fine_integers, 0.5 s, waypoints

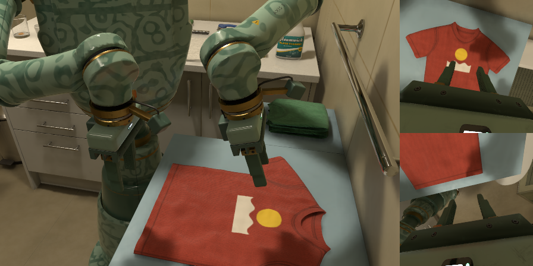R 481 -7 136, -1 0 -100, 91 -40 -1, 50. L 530 233 149, 12 29 -95, 91 -40 -1, 50. Base. Camera 966 33 539, -81 17 -56, 20 98 0
48142,-670,13551,-26300,-17125,145,5011,53022,23327,14895,-24601,-16004,-3955,5021,0,0,0

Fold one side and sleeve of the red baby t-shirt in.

50615,2669,4759,-26319,-17131,38,5011,61414,28061,5400,-24351,-15946,-4520,5021,1,1,-1
